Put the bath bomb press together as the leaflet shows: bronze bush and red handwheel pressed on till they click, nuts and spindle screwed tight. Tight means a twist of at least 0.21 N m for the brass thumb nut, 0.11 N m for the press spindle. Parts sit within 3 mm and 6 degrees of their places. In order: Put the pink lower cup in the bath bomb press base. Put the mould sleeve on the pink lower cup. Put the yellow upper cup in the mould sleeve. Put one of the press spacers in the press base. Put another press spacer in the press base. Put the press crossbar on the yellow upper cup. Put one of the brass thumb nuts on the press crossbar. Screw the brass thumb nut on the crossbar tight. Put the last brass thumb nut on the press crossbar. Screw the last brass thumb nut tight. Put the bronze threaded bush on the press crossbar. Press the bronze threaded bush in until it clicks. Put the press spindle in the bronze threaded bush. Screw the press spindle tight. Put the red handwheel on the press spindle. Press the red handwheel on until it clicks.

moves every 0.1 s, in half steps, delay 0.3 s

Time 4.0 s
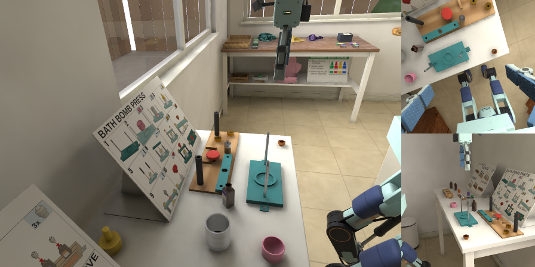C530 R550554417500600501535500594138e632466391

hold
B500501500
B502505501
B503510503
B505515505
B506519506
B508523507
B509526508
B510530509
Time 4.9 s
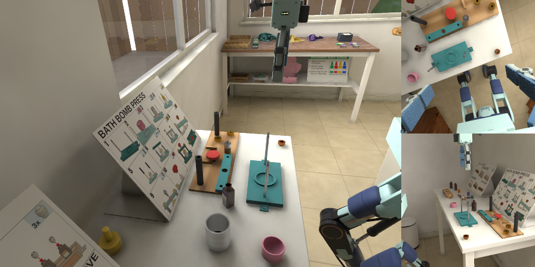C530 R548554413500600500534500594138e630466388

B510533509
B511535510
B511536510
B512537511
B512537511
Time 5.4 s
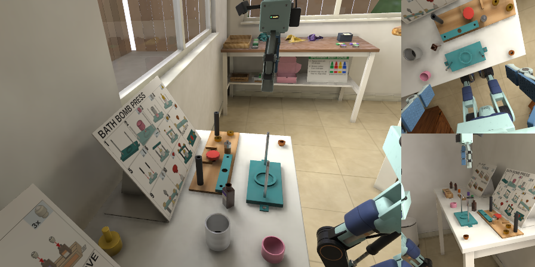C530 R537554397500600500531500595138e620466374

B512536511
B511536511
B511534510
B510531509
B509528508
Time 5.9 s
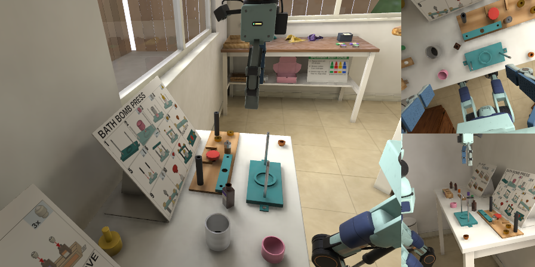C530 R524554375500600501527499596138e608466356

B508525507
B507521506
B506517505
B504512504
B502508503
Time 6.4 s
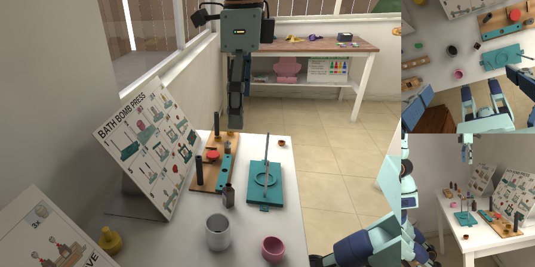C530 R513554357500600501524499597138e598466341

hold
hold
hold
hold
hold
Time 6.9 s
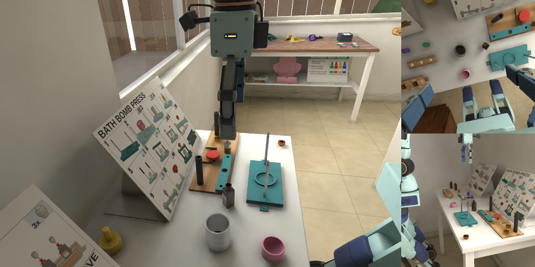C530 R510554350500600501523499597138e594466335

R505482497
R511472493500498500487
R519506485
R524556482500498500478
R528584479500496500500
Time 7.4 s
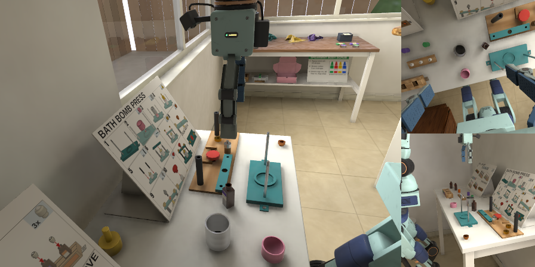C530 R510553350500600500523500597138e595466335

R531590476500496500487
R533592475500496500500
R532590478500496500485
R532592478500496500500
R532592478500496500485
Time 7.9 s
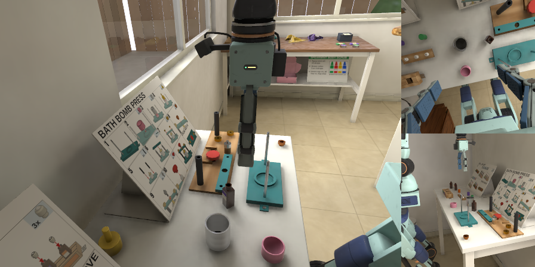C530 R517567345500600501520500598110e598465333

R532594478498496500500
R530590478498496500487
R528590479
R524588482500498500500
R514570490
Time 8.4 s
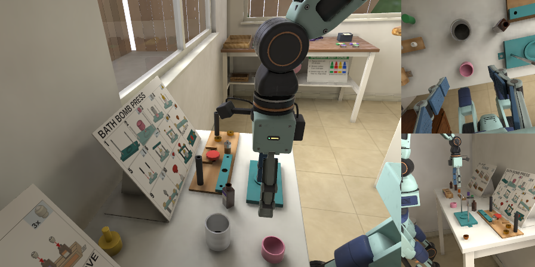C530 R525592338500600500516500599084e592466335

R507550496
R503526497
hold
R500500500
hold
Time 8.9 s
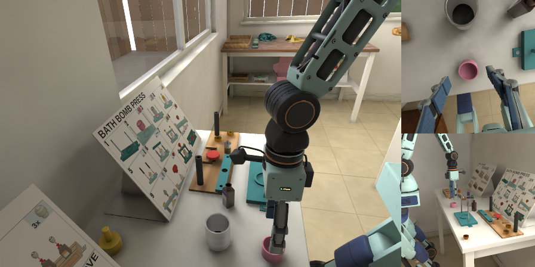C530 R530613335500600500514500599077e579470339

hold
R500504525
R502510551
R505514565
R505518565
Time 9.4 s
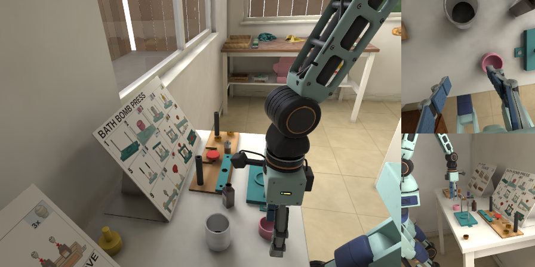C530 R530614334500600500514500599077e578471339

R505532544
R501544520
R499544504502498501500
R500538500
R502522500
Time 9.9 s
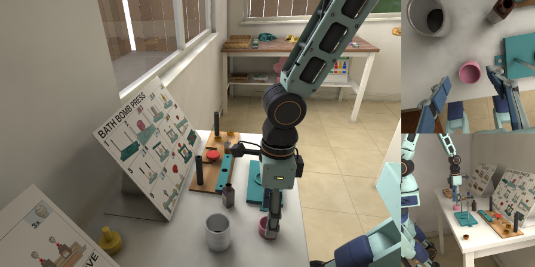C530 R532619349500600499515501599077e574473346

hold
hold
R500500500500500500460
R500500500500500500460
R500500500500502500460
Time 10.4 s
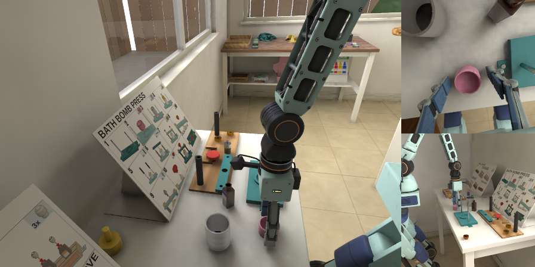C530 R532627349500600500514500599077e567477348

R500500500500500500460
R500500500500500500460
R500500500500500500490
R500500500500500500490
R500500500500500500490
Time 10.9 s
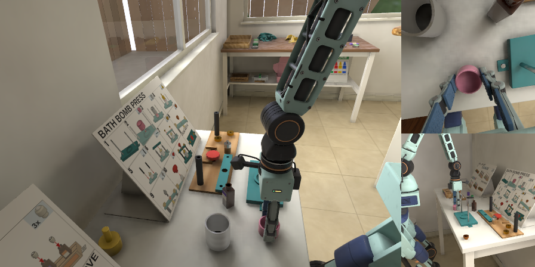C530 R532627349499600500514500599049e567477348

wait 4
R500468502
R501432506
R503408514
R501400522
R503396530500502498500
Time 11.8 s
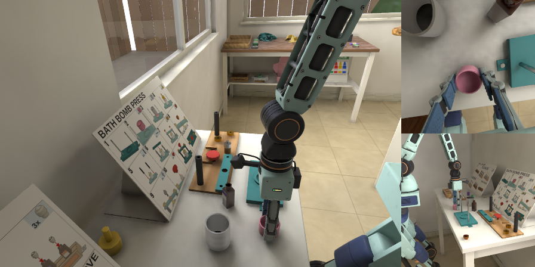C530 R531625350499600500514500599048e570475347

R505400536
R506408552500502500500
R509422570500504500500
R509448588500506498500
R510476600500506498500
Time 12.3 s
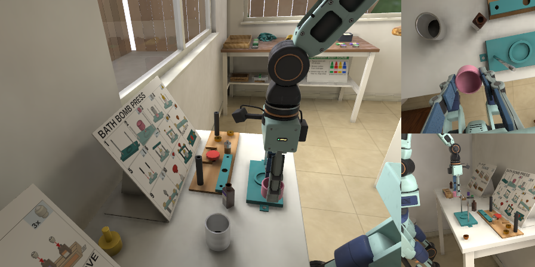C530 R533598356499600501515500599048e593466338

R511502606500506500500
R514526601502506501500
R511556580
R505582554502502500500
R503600530e451528570
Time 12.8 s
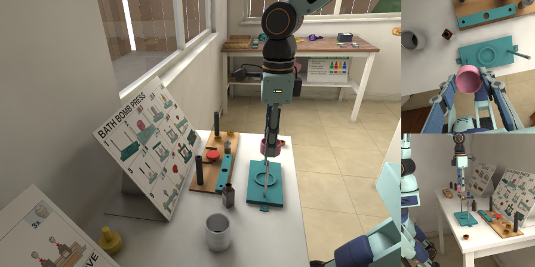C530 R536587380499600499520501598048e596466341

R501604514
R501584504
R500558500
R500530500
hold
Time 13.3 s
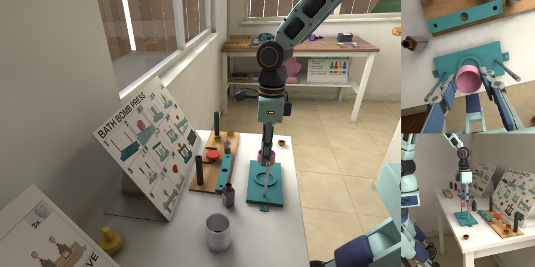C530 R538609394500600499522501598048e584473358

R500500500
hold
R500502500
R502516500
R504528499
R504528499502500500500
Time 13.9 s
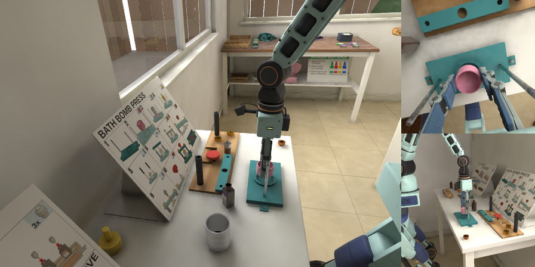C530 R538617394499600500522500598048e580476363

R504520499
R502514500
R500512500
hold
hold
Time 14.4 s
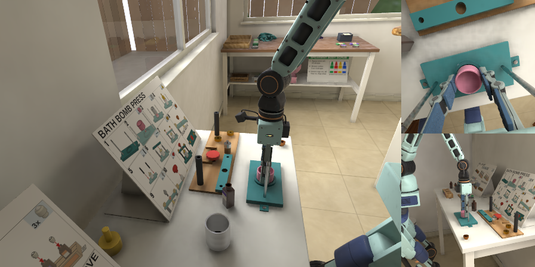C530 R539623394500600501522499598048e577478365

R500504500500502500516
hold
R500504500500500500500
hold
hold
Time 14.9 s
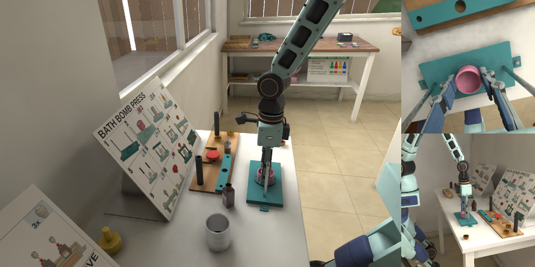C530 R539624394500600501522499598048e576479366

hold
R500470498
R500438498
R500414500
R500406502
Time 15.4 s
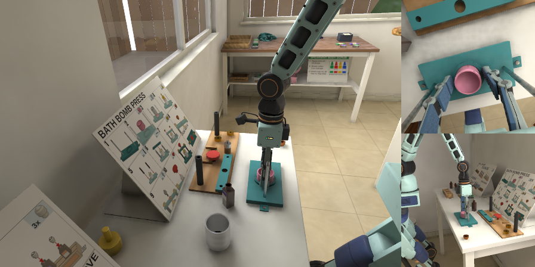C530 R539624394500600501522500598064e576479366

R499398502
R497402495500498500504
R482418476500492498500
R462436454500484498506
R447466435498478499500
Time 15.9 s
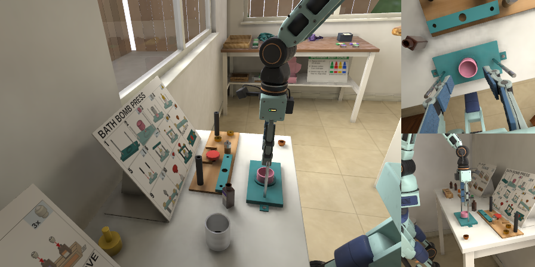C530 R539601394499600501522499598064e588470353

R440490424498476500506
R437504419500474500500
R437508419500472500503
R437516421498474500500
R440524422498474500500
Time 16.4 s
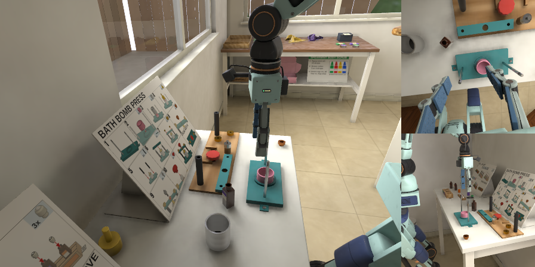C530 R529588381500600501507499600079e592468345

R441532426498476500500
R445540427500476500503
R446544431500476502500
R449548434499476502500
R464546453499484502500
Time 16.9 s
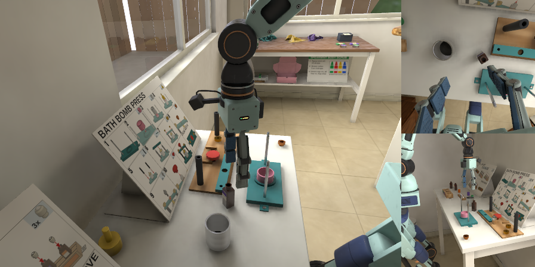C530 R511593359500600501482499598082e580471346

R479540474e465520510
R493522489
hold
hold
hold
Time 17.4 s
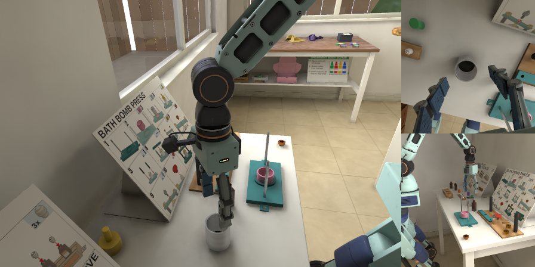C530 R500605345500600501466499594085e566477348

hold
hold
R504522501500500498500
R506544501
R504552499
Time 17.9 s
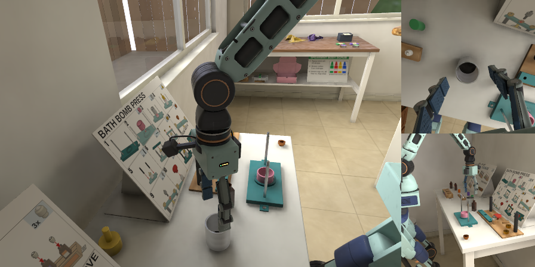C530 R500606345499600501466499594085e565478348

R502548500
R502542500
R502536500
R500520500
hold
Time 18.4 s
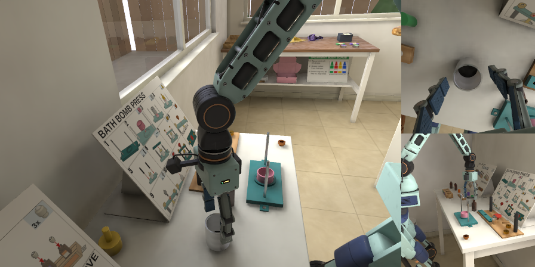C530 R500617345500600500466500594085e560482350

hold
R500500500500500500460
R500500500500500500460
R500500500500500500460
R500500500500500500460
R500500500500500500460
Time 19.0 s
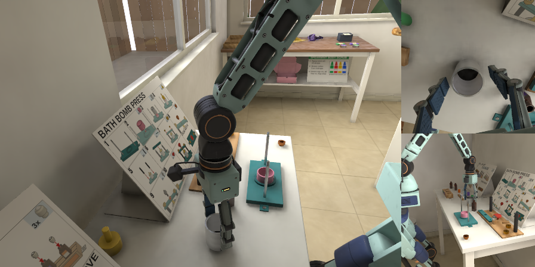C530 R501621345500600501466500594085e557484350

R500500500500500500490
R500500500500500500490
R500500500500500500490
hold
hold
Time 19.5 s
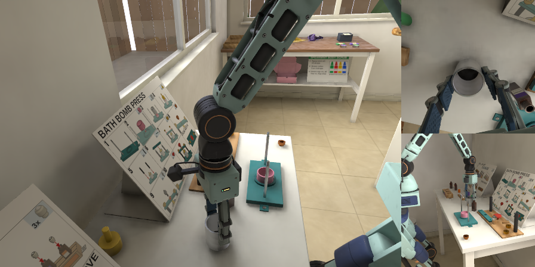C530 R501621345500600501466500594058e557484350

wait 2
R502468501
R506436507
R515416519500504500500
R522410532500510500500
R531414542500514498500
R537418551500516498500
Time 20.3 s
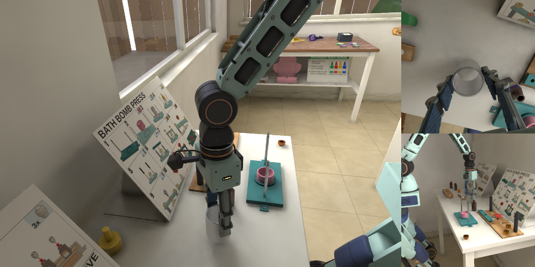C530 R502612346500600501467499594058e561480350

R543428558500520498500
R549434564500522498500
R552444570500522498500
R555452575500522498500
R558464578501526498500
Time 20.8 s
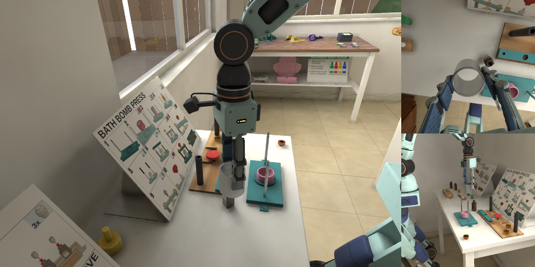C530 R512590358500600500482500598058e581470346

R561478580502528500500
R561494582502530500500
R561508580500530498500
R552534570500524498500
R540560554502516500500
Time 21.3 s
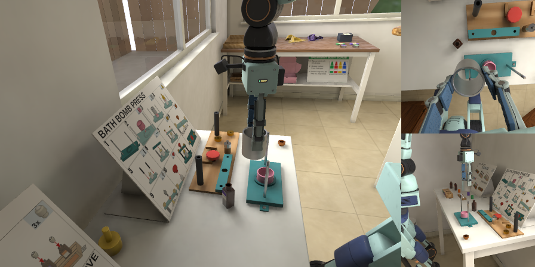C530 R528580379500600500505500600058e594467342

R524580531
R511590512502504500500
R505580503
R500556500
R500526498
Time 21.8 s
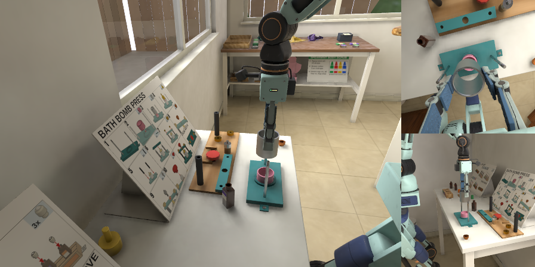C530 R539594393501600500522500598058e592468349

hold
R500500500
hold
hold
hold
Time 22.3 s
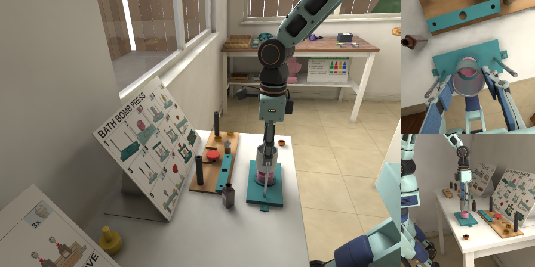C530 R540605393501600500522500597058e586471355

R502516501
R503532503
R502532501
R500520500
R500522500
R500528500
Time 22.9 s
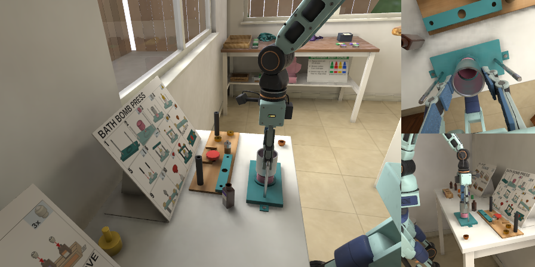C530 R540609394501600500522500597058e584472357

R500524500
R500516500
R500508500
hold
hold
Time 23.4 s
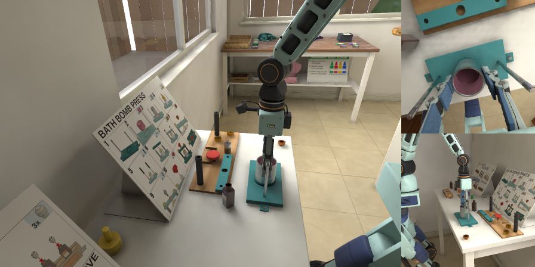C530 R540616394501600500522500597058e581475361

R500504500502500500515
hold
hold
hold
hold
hold
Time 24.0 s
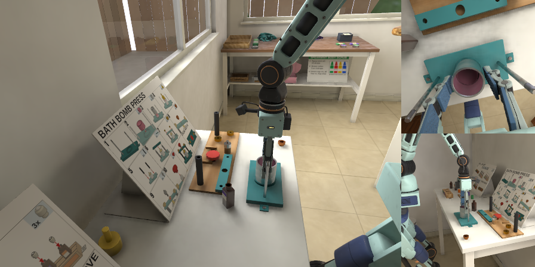C530 R540616394501600501522499597071e580475362

R500470500
R500436500
R500410500
R497404497
R482408486
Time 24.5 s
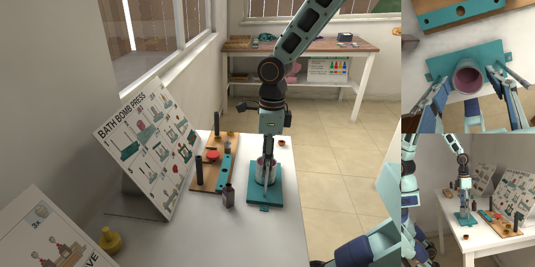C530 R540612394501600501522499597073e581474360

R466422471498500500495
R446456449
R431490436500500498494
R421506429
R423508430498500500496e464510511
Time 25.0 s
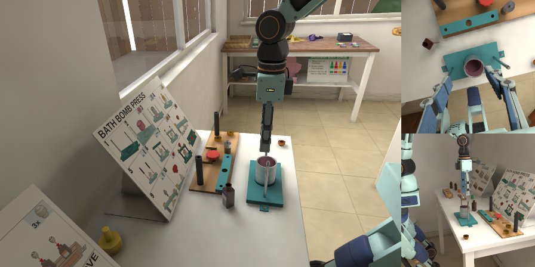C530 R535589390500600501522499597068e592468347

R423506428e462512511
R425508430500500502497
R423508430
R423508428499500502497
R426508432
